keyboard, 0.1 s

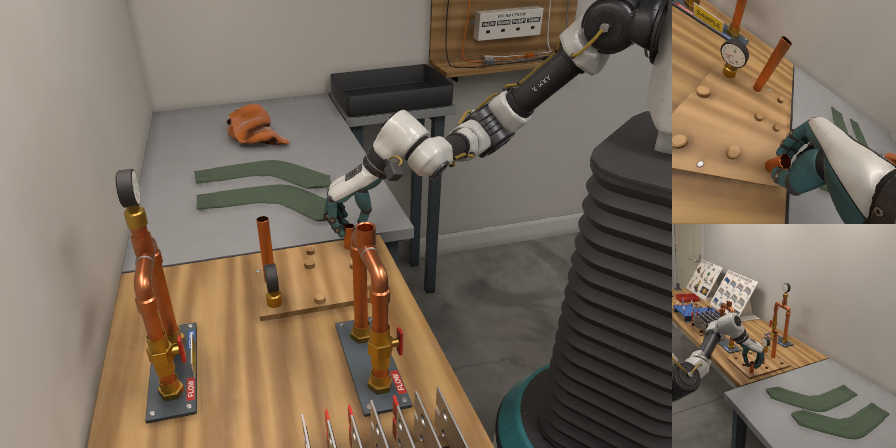R 0 592 961, 0 100 0, -100 0 6, 16, tips 15 30 124, 21 61 125, 4 61 125, -13 55 122, -27 57 110. Base. Camera 1447, -2 52 86, 100 4 0

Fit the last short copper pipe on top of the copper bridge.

> r1 x16 middle 0 -2 0
